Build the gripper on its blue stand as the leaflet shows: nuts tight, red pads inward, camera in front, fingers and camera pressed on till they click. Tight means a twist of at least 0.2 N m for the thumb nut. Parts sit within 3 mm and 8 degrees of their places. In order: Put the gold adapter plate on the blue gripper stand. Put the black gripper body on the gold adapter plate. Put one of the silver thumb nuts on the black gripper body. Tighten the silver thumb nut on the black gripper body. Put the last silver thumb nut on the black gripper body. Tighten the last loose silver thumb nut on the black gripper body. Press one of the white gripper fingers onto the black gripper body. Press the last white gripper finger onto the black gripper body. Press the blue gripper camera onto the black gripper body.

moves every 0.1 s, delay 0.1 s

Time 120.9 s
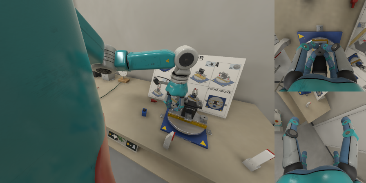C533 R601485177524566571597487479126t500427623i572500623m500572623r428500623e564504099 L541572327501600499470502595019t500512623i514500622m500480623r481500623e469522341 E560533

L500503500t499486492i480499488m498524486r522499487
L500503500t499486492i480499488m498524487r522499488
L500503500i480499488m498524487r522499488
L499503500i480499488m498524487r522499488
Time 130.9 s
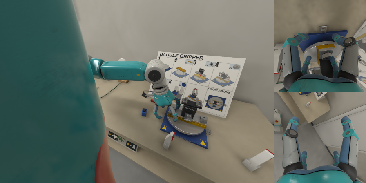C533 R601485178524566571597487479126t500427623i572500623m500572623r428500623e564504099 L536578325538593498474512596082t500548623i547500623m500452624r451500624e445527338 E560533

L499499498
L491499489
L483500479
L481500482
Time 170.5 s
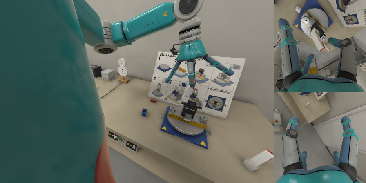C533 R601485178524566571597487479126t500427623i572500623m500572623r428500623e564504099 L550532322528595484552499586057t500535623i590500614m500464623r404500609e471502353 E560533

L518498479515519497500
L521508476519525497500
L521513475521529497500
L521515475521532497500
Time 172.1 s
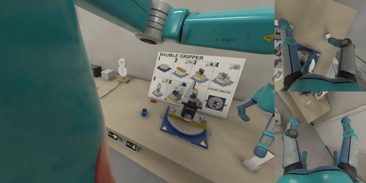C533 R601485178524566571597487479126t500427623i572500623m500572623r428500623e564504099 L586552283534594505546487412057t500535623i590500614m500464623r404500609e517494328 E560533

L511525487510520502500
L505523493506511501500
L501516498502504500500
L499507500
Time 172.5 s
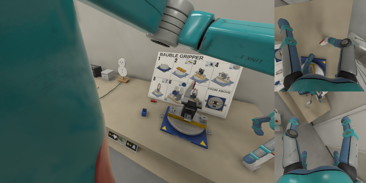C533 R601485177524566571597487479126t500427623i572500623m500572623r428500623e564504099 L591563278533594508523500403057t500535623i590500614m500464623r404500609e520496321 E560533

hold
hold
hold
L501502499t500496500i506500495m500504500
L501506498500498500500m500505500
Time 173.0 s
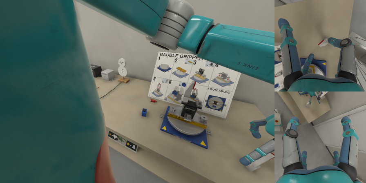C533 R601485178524566571597487479126t500427623i572500623m500572623r428500623e564504099 L591564278534594508523500403057t500535623i590500614m500464623r404500609e520497321 E560533

L501512497t500496500m500505500
L501517498500498500500t500496500m500505500
L501520499t500496500m500505500
L500521499t500496500i501500499m500505500
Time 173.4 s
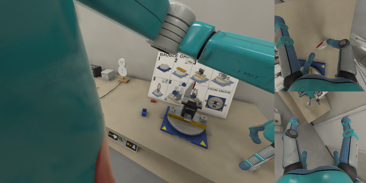C533 R601485178524566571597487479126t500427623i572500623m500572623r428500623e564504099 L591570277533594509525500403045t500529623i596500609m500470623r404500609e520501317 E560533

L499517500t500496500m500505500
L499511500t500496500m500505500
L499505500t500496500m500505500
Lt500496500m500505500
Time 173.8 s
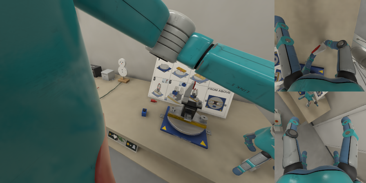C533 R601485178524566571597487479126t500427623i572500623m500572623r428500623e564504099 L592577277533594509525500403035t500524623i595500610m500476623r404500609e520504315 E560533

Lt500496500m500505500
L500498500t500496500m500505500
Lt500496500m500505500
Lt500496500m500505500
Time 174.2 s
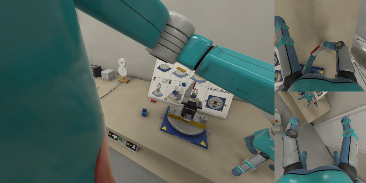C533 R601485178524566571597487479126t500427623i572500623m500572623r428500623e564504099 L591577277533594509525500403024t500519623i595500610m500482623r404500609e520504315 E560533

Lt500496500m500505500
Lt500496500m500506500
Lt500496500m500506499
Lt500495497i501500499m500509495
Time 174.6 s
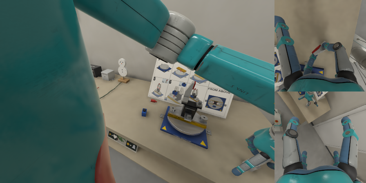C533 R601485178524566571597487479126t500427623i572500623m500572623r428500623e564504099 L592577277533594509525500403016t500515623i595500610m500486624r404500609e520503315 E560533

Lt500483489i499500501m500526482r502500502
Lt500473479i496500503m500537466r505500504
L499497500t500471476i494500505m500539461r507500505
L499489500t500472478i494500504r505500504
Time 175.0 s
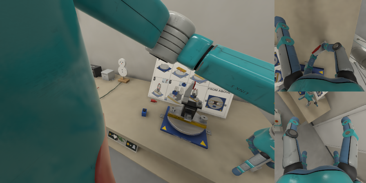C533 R601485178524566571597487479126t500427623i572500623m500572623r428500623e564504099 L591577277533594509525500403011t500513621i591500613m500488622r409500613e520503315 E560533

L499478500500499500500i495500504r505500504
L495467503497491501500t500473479i494500504r506500504
L490461507492482501500i494500504
L484458513488474500500i496500502r504500502
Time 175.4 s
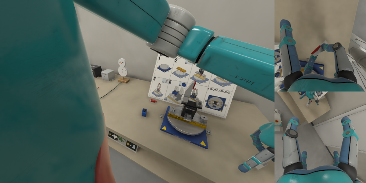C533 R601485177524566571597487479126t500427623i572500623m500572623r428500623e564504099 L590567278532594509534497406011t500513621i586500617m500488622r415500617e519498321 E560533

L480459517486469498500i497500502r505500503
L478463518486466497500i497500502r505500503
L478467518486465496500e476504525
L479469518487464497500i499500500
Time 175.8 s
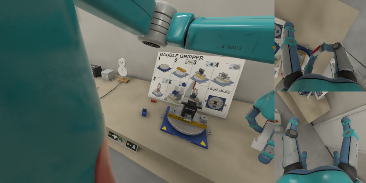C533 R601485178524566571597487479126t500427623i572500623m500572623r428500623e564504099 L582551285532595504572479434011t500513621i582500620m500488622r420500620e510497333 E560533

L479470518488463499500
L480471518488463500500
L480473519489462500500i497500501r501500500
L480473520490463500500
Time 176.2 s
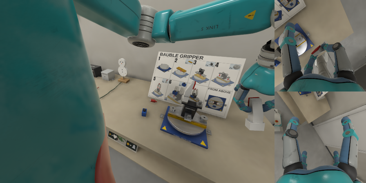C533 R601485178524566571597487479126t500427623i572500623m500572623r428500623e564504099 L574538294532595505594469485011t500513621i581500620m500488622r421500621e503497340 E560533

L480473520490463501500i496500502r501500500
L481473522492463504500i497500502r502500501
L482475523495463510500e500473510
L486479524499466515500e508454509
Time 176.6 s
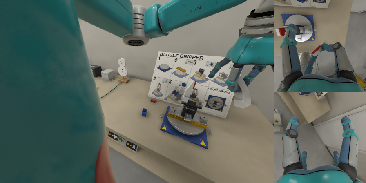C533 R601485178524566571597487479126t500427623i572500623m500572623r428500623e564504099 L565528303524597509588475541011t500513621i576500622m500488622r423500621e500492344 E560533

L489483525502469519500e511451505
L493497523503473520500e515461497
L497511519504476519500t500473480i501500499m500539461r501500500e518470491
L500523513506479517500e520482486
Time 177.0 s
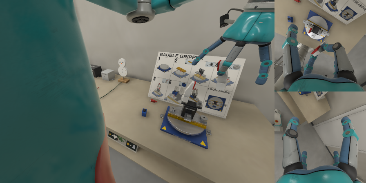C533 R601485178524566571597487479126t500427623i572500623m500572623r428500623e564504099 L560525314488598517563495578011t500513621i576500622m500488622r425500622e506475344 E560533

L501530507506481514500e522495482
L501529502504487508500i499500500e516500486
L500522500e508499493
L499512500501499500500e502499498
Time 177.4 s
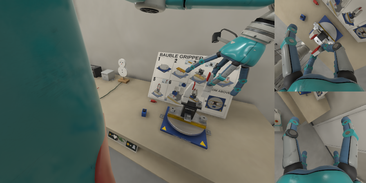C533 R601486177524566571597487479126t500427623i572500623m500572623r428500623e563504099 L560537317471594519547497588011t500513621i576500622m500488622r425500622e512474338 E560533

hold
hold
hold
L500498502497499502500
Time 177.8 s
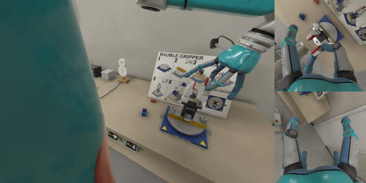C533 R601485178524566571597487479126t500427623i572500623m500572623r428500623e564504099 L560538317471594519547497588011t500513621i575500622m500488622r425500622e512473338 E560533

L500499504494498503500
L500502503496498502500
L500504501
L500502500500500500500
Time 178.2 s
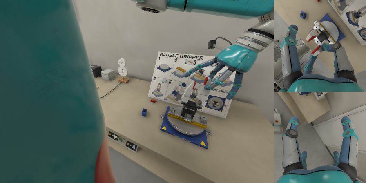C533 R601485178524566571597487479126t500427623i572500623m500572623r428500623e564504099 L561539318468594513545503589011t500513621i575500622m500488622r425500622e512475338 E560533

L499500500
hold
hold
hold
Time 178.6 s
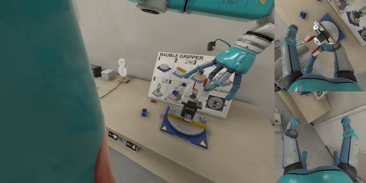C533 R601485178524566571597487479126t500427623i572500623m500572623r428500623e564504099 L561540318468594513545503589011t500513621i575500622m500488622r425500622e512475338 E560533

L499499499
L499500500
L499502500
L499503500
L499504499
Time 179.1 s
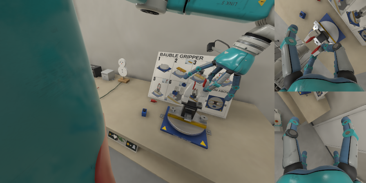C533 R601485178524566571597487479126t500427623i572500623m500572623r428500623e564504099 L561541318468594513545503589011t500513621i575500622m500488622r425500622e512475338 E560533

L499504499
L499504500
L500504500
L500504500
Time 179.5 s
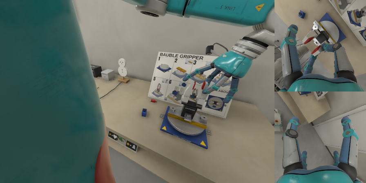C533 R601485178524566571597487479126t500427623i572500623m500572623r428500623e564504099 L560543318468594513545503589011t500513621i575500622m500488622r425500622e512477338 E560533

L500504500
L499504500m500539460
L499505500
L499506501
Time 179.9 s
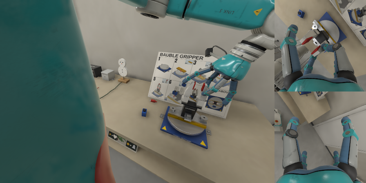C533 R601485177524566571597487479126t500427623i572500623m500572623r428500623e564504100 L561545318468594513545503589011t500512621i575500622m500488622r425500622e513478338 E560533

L500508501
hold
L500499501t500473479m500539462
hold
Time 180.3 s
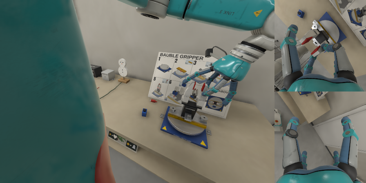C533 R601485177524566571597487479126t500427623i572500623m500572623r428500623e564504100 L561545318468594513545502589011t500512621i575500622m500488622r425500622e513478338 E560533

hold
hold
hold
hold
L499499501
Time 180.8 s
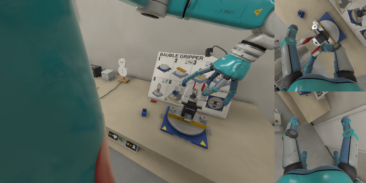C533 R601485177524566571597487479126t500427623i572500623m500572623r428500623e564504099 L561545318468594513545503589011t500512621i575500622m500488622r425500622e513477338 E560533

L499497501
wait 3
Lt500485491m500524484
Lt500499500m500501500
Lt500501500m500499500
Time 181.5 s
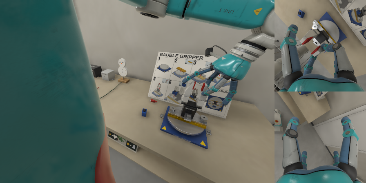C533 R601485177524566571597487479126t500427623i572500623m500572623r428500623e564504099 L560544318468594513545503589012t500513621i575500622m500487623r425500622e512477338 E560533

Lt500503500m500498500
Lt500504500m500498499
Lt500509500i506500497m500491499r494500497
Lt500517501i511500494m500481499r486500493
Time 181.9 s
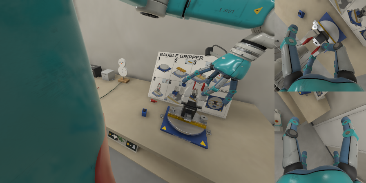C533 R601485178524566571597487479126t500427623i572500623m500572623r428500623e564504099 L560544318468594513545503589020t500517622i575500622m500483623r425500622e512477338 E560533

Lt500524502i515500491m500475500r486500492
Lt500520501i513500492m500479500r488500492
Li510500493m500488500r492500494
Li506500495r492500493
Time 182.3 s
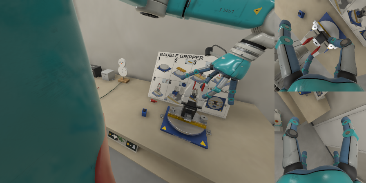C533 R601485178524566571597487479126t500427623i572500623m500572623r428500623e564504099 L560544318468594513545503589071t500542623i592500612m500458623r409500613e512477338 E560533

Li504500497r494500495
Li503500498
hold
hold
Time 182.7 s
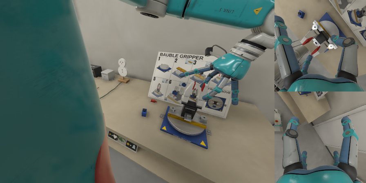C533 R601485178524566571597487479126t500427623i572500623m500572623r428500623e564504099 L560544318468594513545503589073t500544623i596500608m500457623r403500608e512477338 E560533

hold
L500493500
L500484500
L499473500500500499500
L498464500499499498500
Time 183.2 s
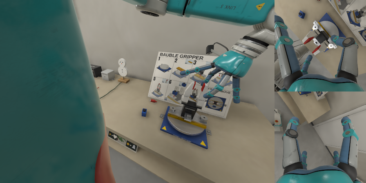C533 R601485178524566571597487479126t500427623i572500623m500572623r428500623e564504099 L561540318468594513545503589073t500544623i596500609m500457623r403500608e512474339 E560533

L494463505499499493500
L487470511499500487500
L479482518500500479500
L472495524501499473500
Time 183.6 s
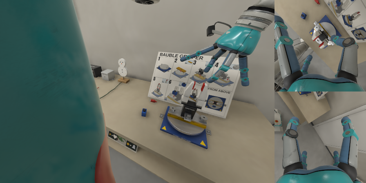C533 R601485178524566571597487479126t500427623i572500623m500572623r428500623e564504099 L558527321482598512544497590073t500544623i596500609m500457623r403500608e499466349 E560533

L465506528502498470500
L459515529503498472500
L454523527504497480500
L451530524503495491500
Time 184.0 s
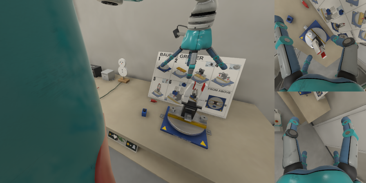C533 R601485178524566571597487479126t500427623i572500623m500572623r428500623e564504099 L543531333522596515536477590073t500544623i596500609m500457623r403500608e465467360 E560533

L450536517500494500500
L450541509498494504500
L453544501493495505500
L457547495486496505500e475506497
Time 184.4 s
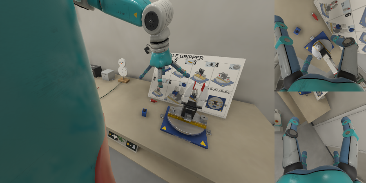C533 R601485178524566571597487479126t500427623i572500623m500572623r428500623e564504099 L522547340522596517528478593073t500544623i596500609m500457623r403500608e448470360 E560533

L466546493484498503500e482508497
L477543493486499499500e487511498
L486537495491499498500
L494527498496499498500
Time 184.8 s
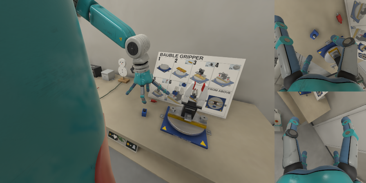C533 R601485178524566571597487479126t500427623i572500623m500572623r428500623e564504099 L509567336519598497526498597073t500544623i596500609m500457623r403500608e443475360 E560533

L499516499
L500506499
hold
L499499500
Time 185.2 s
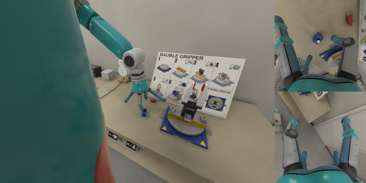C533 R601485178524566571597487479126t500427623i572500623m500572623r428500623e564504099 L508574336521598495525500597073t500544623i596500609m500457623r403500608e443478360 E560533

hold
L500501500t500495500m500505500
L501504499
L501509498t500495500m500505500
L500515498500499500500t500495500m500505500
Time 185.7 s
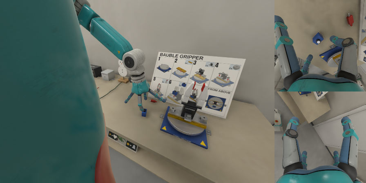C533 R601485178524566571597487479126t500427623i572500623m500572623r428500623e564504099 L509575336521598495525500597066t500540623i596500609m500460623r403500608e444480359 E560533

L500519499t500495500m500505500
L500522500t500495500m500505500
L500520500t500495500m500505500
L500515500t500495500m500505500
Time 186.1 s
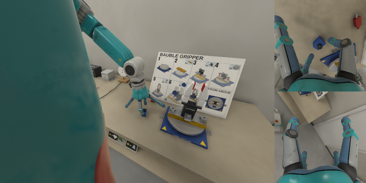C533 R601485177524566571597487479126t500427623i572500623m500572623r428500623e564504099 L509584335520598495524500597054t500534623i596500609m500466623r403500608e446486359 E560533

L500508500t500495500m500505500
L499503500t500495500m500505500
Lt500495500m500505500
Lt500495500m500505500
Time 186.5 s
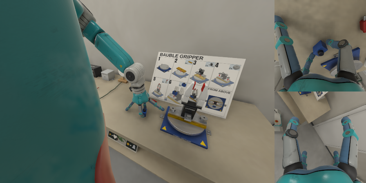C533 R601485178524566571597487479126t500427623i572500623m500572623r428500623e564504099 L509588336521598495524500597042t500527623i596500609m500472623r403500608e446488358 E560533

Lt500495500m500505500
Lt500495500m500505500
Lt500495500m500505500
Lt500499500m500501500
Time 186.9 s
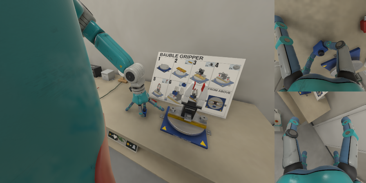C533 R601485178524566571597487479126t500427623i572500623m500572623r428500623e564504099 L509588336521598495524500597031t500521624i596500609m500477624r403500608e446488358 E560533

Lt500488494i499500501m500518491r502500501
Lt500476485i496500503m500534478r504500503
Lt500469477i494500505m500542465r505500504
Lt500470479i495500504m500541467r505500504
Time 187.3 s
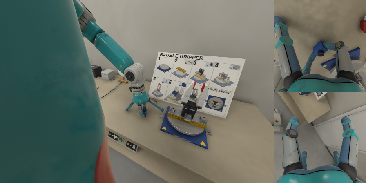C533 R601485178524566571597487479126t500427623i572500623m500572623r428500623e564504099 L509588335521598495524500597027t500519622i593500612m500478622r407500611e446488358 E560533

Li495500504r505500504
L500493499i495500504r505500504
L500483499i494500504m500542466r506500504
L500478500502507500500e500483503
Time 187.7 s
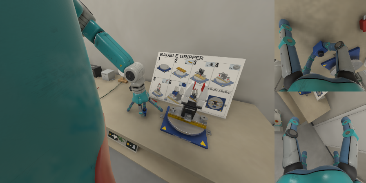C533 R601485178524566571597487479126t500427623i572500623m500572623r428500623e564504099 L509585335520598495524500597027t500519622i587500616m500478622r413500616e445486359 E560533

L501480500505518500500i497500502r506500504
L503483499508528500500i496500502r506500503
L503484499511535500500i496500502r506500503
L504483498512538500500
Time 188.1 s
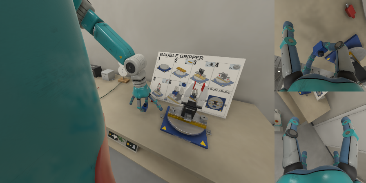C533 R601485178524566571597487479126t500427623i572500623m500572623r428500623e564504099 L510577335520598498559490580027t500519622i581500619m500478622r420500620e447480360 E560533

L504482498512538501500t500472480i496500502r504500502e509487502
L504482498513539501500e509486502
L505483498513539502500
L505484497513538502500i497500501
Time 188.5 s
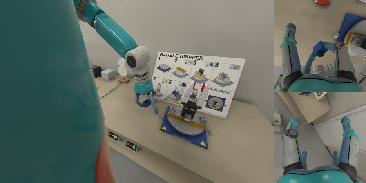C533 R601485177524566571597487479126t500427623i572500623m500572623r428500623e564504099 L512570335519598505592480533027t500519622i578500621m500478622r424500622e450475361 E560533

L505485496513538503500
L505485496512538503500
L506485495512539504500e512490501
L507486494512539504500e513490502
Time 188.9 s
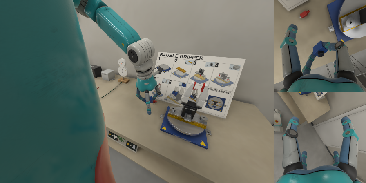C533 R601485178524566571597487479126t500427623i572500623m500572623r428500623e564504099 L514564333520597512595484473027t500519622i576500622m500478622r424500622e454471361 E560533

Re500500500 L508487493511538504500e514491500
L508489492511538504500e513493500
L509490490511539504500e516494499
L510492489510539505500
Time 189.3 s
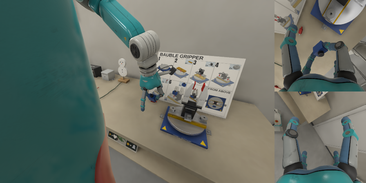C533 R601485178524566571597487479126t500427623i572500623m500572623r428500623e564504099 L518559330522596516565497424027t500519622i576500622m500478622r424500622e460467361 E560533

L510493488510539505500
L509494487510540505500
L509495487509539506500e522492497
L509495487509539506500e523491496
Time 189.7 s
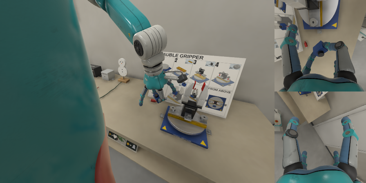C533 R601485177524566571597487479126t500427623i572500623m500572623r428500623e564504099 L522557325524596515512513402027t500519622i576500622m500478622r424500622e468465360 E560533

L510495486509539505500e523491495
L509495485509539505500
L509493484509539506500
L508493484509539507500
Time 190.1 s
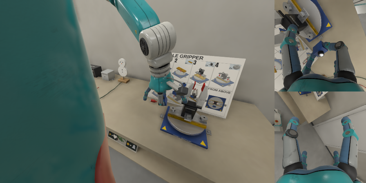C533 R601485178524566571597487479126t500427623i572500623m500572623r428500623e564504099 L527555318525596514454524414027t500519622i576500622m500478622r424500622e478461358 E560533

L509494484509539507500e528486489
L510494483509539508500e532483486
L511494482509538509500e534484483
L512495481509538509500e536485479
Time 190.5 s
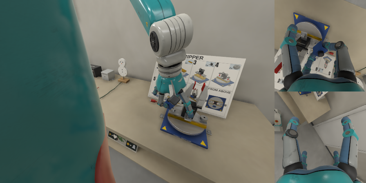C533 R601485178524566571597487479126t500427623i572500623m500572623r428500623e564504099 L531553311521597513413525457027t500519622i576500622m500478622r424500622e491454352 E560533

L512497481510538510500e538483476
L515500481510538511500
L518504481510537512500
L519508483508535511500
